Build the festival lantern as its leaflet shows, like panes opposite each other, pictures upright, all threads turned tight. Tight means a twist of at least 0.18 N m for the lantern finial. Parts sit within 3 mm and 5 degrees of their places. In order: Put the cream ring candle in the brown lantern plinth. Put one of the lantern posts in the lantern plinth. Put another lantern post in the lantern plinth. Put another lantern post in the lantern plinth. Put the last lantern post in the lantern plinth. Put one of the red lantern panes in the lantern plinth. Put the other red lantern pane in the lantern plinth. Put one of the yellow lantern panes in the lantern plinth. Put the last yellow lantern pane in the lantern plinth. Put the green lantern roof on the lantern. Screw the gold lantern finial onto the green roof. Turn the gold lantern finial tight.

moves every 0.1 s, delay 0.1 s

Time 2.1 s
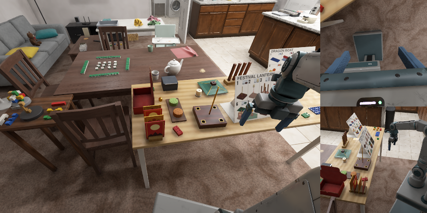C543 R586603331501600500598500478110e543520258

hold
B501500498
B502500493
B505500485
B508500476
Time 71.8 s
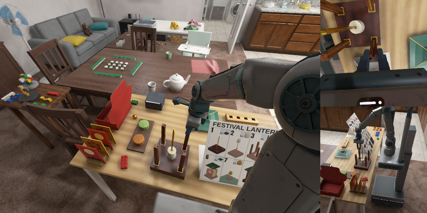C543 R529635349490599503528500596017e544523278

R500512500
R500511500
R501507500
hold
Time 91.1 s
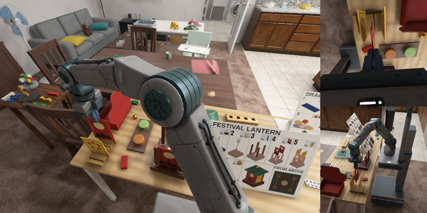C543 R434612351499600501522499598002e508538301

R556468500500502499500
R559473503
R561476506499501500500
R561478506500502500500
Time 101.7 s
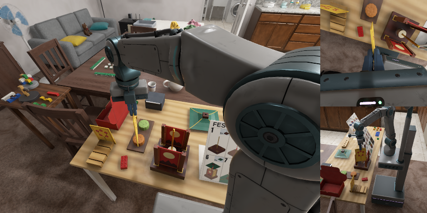C543 R479594342499600500600501506002e531522271

R551486503500527499500
R535500502500518499500
R518513501500509499500
R505514500
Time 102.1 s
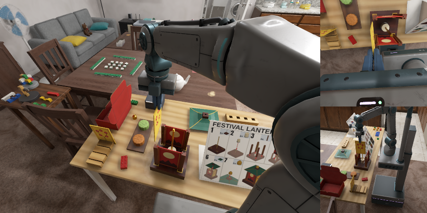C543 R497591343500600500596500474002e536521266

R501505500500501500500
R500500500
hold
hold
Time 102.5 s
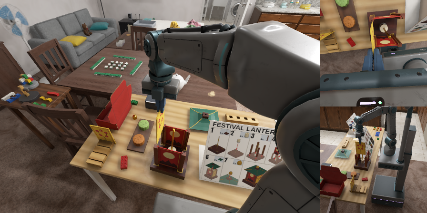C543 R498593343500600500596500472002e536521266

hold
R500503502
R499506504
hold
hold
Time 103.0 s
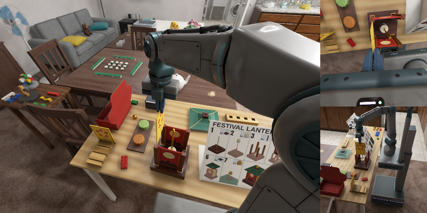C543 R498595344500600500596500472002e535521267

hold
R501502499
R501506499500501500500
R501507499
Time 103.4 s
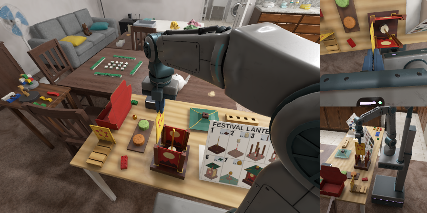C543 R498596344500600500596500472002e536521267

R500506500
R500506500
R500506500
hold
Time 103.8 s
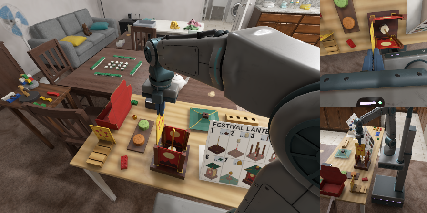C543 R498598344500600500596500471002e535521267

R500501500
hold
hold
R500511500
R500523500
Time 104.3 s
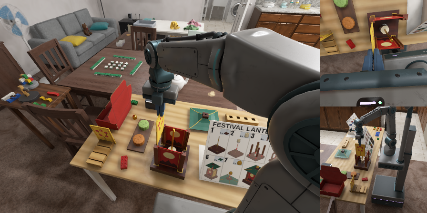C543 R498599344500600500596500471002e535521268

R500534500
R500538500
R500540500
R500540500
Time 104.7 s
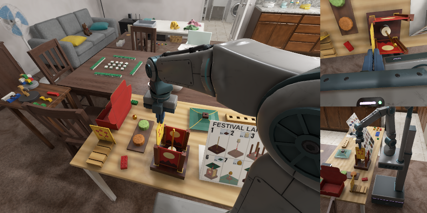C543 R498614344500600500596500471002e533522272

R500539500
R500537499
R500530500501500500500
R500523500
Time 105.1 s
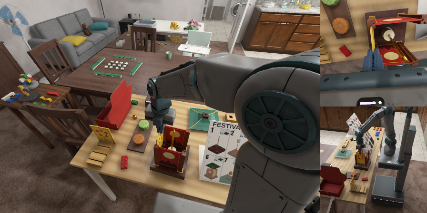C543 R498630344500600500596500471002e530524279

R500516500
R501512500
R501507500
hold
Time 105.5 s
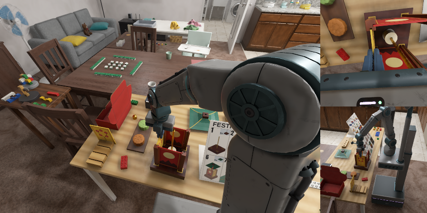C543 R498635344500600501596500472002e529524281

hold
R500504501500500500522
hold
hold
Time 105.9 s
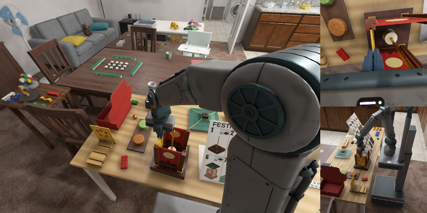C543 R498636344500600501596500472024e529525282

hold
hold
hold
R500487500
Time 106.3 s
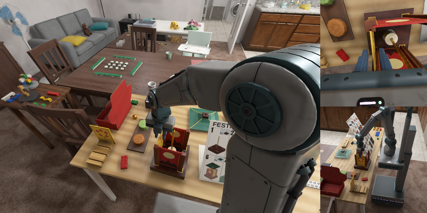C543 R498636344500600501596500472024e529525282

R498475500500499500500
R487468501500491500500
R473470502500483500500
R460476504499476500500
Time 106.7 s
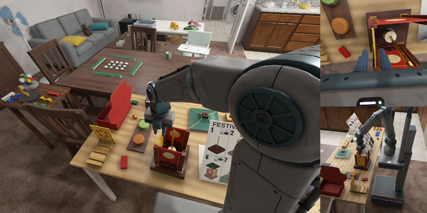C543 R494627344500600501598500479024e530523278

R452484505499472500500e482506513
R446492506500470500500
R442496506500469500500
R441500507500470501500
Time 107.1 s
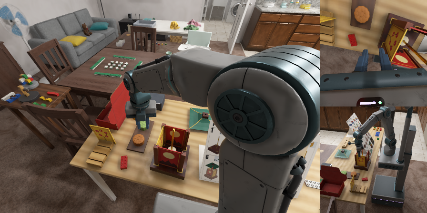C543 R474620347500600500598500520024e522527285

R441504508500470501500
R440507509500470501500
R441508509500471501500
R446508512500471501500
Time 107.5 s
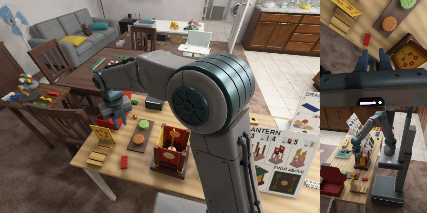C543 R449622350500600500580500559024e509536297

R451508514500470501500
R458509517500470501500
R465510520500470501500
R474509522501472501500
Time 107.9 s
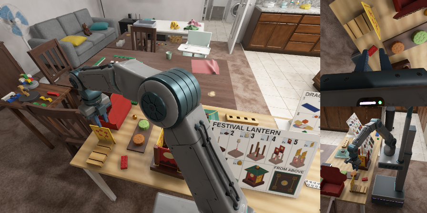C543 R429626356501600499548500588024e497549308

R482507520501476501500
R491504512500486501500
hold
R500500501
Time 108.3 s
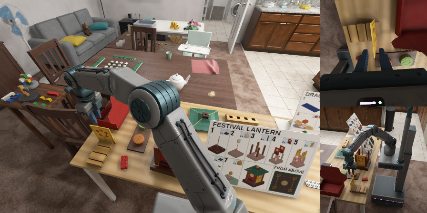C543 R422628363500600499522501598024e493556313

hold
R500500500
R500502499
R499511498501500500500
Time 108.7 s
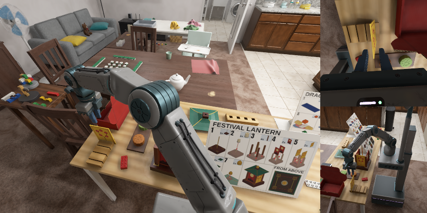C543 R422628363500600499522501598024e493556313

R497523498
R497530498
R498530499
R499525499
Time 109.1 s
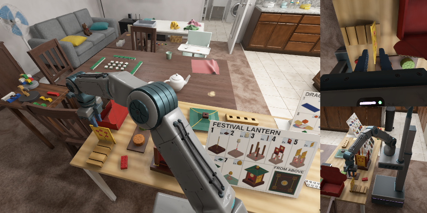C543 R421638362500600500522500598024e492559314

R500518500
R500509500
R501503500
hold
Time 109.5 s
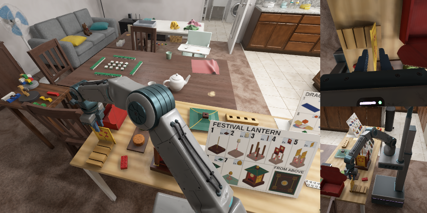C543 R421644362500600500522500598024e491560315

R500500500500499500500
hold
hold
R500500499500500500476
hold
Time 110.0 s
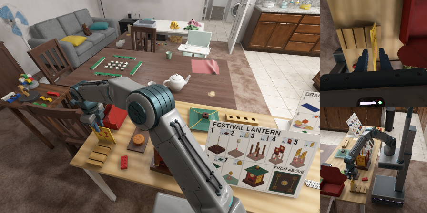C543 R421644362500600500521500598024e491560315

hold
hold
hold
hold
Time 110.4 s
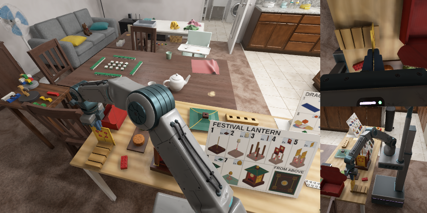C543 R421644362500600500521499598002e491560315

R501487500
R502473500
R507462498500502500500
R514459495500504500500
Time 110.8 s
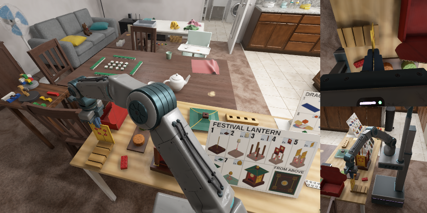C543 R422635362500600500522500598002e493557313

R527458491500508500500
R539458487500512500500
R547458486500514500500
R547458485499514499500
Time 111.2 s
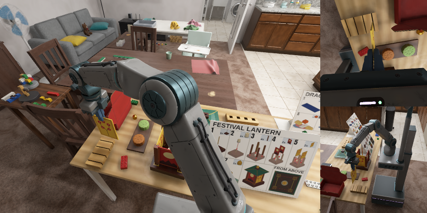C543 R436618357499600501536499593002e505542305

R547459485499515499500
R547460485500516499500
R549461486500517499500
R550463486500519499500
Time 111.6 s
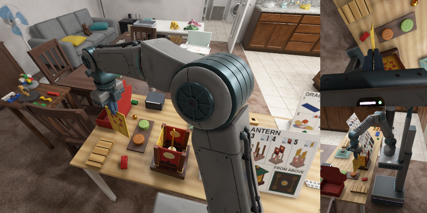C543 R456602351500600501556499583002e519530291

R552464487499522500500
R553465486499524500500
R554467487499526499500
R553468487500527499500
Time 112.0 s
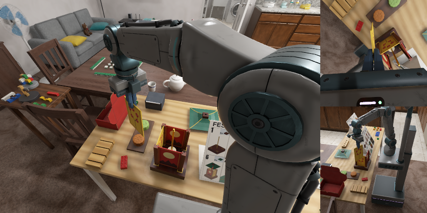C543 R478587346500600500581500559002e530523276

R554469487500528499500
R556470487500529499500
R556474488499530500500
R556481489499531500500
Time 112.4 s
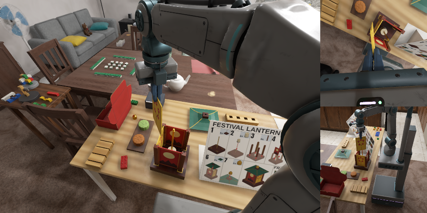C543 R500575340499600500598501522002e538520261

R557497489500531499500
R553514490500529499500
R542532494500524499500
R530542497500518500500
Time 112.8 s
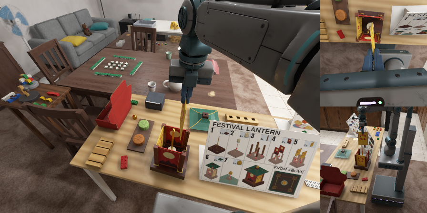C543 R521580336499600500598501481002e541520251

R516540499500510500500
R507530499500504500500
R501516500
hold
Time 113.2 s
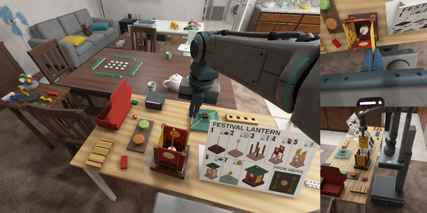C543 R526593335499600500596501472002e541520250

R500500500
hold
R500501500
R500504500
R500508500500501500500
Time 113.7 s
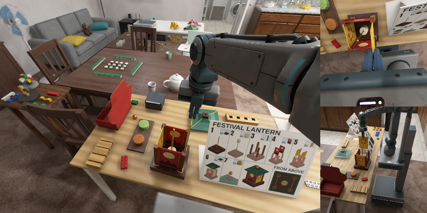C543 R526594335499600500596501472002e541520251

R500510500
R500510500
R501511500
R501514500
